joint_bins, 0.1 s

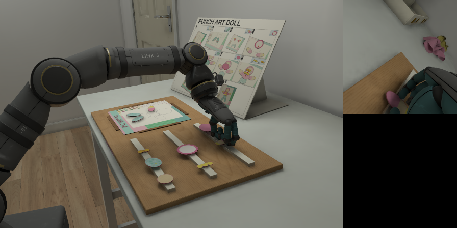R joints -39 44 -31 57 -16 84 91, 571 102 799, 0 0 -100, 28 -96 0, 10, tips 14 23 90, 15 54 91, 5 37 62. Torso joints 298. Camera 334 -497 1129, 18 91 -36, 97 -22 -7

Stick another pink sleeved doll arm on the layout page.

128 128 128 127 128 129 127 17 128 128 128 128 128 128 128 128 128 128
